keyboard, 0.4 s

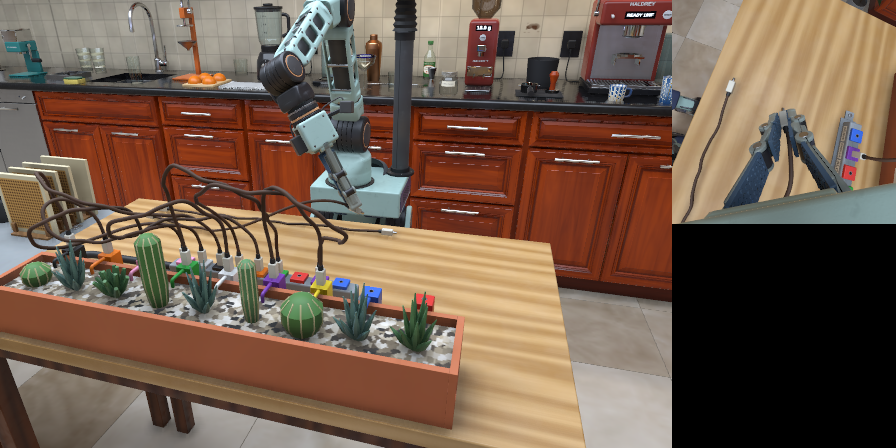R 23 380 941, 46 87 -17, 22 -30 -93, 12. Base. Camera 508, -1 42 91, 100 2 0

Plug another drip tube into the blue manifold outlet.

> a3 r10 s42 k9 q14 j17 x12
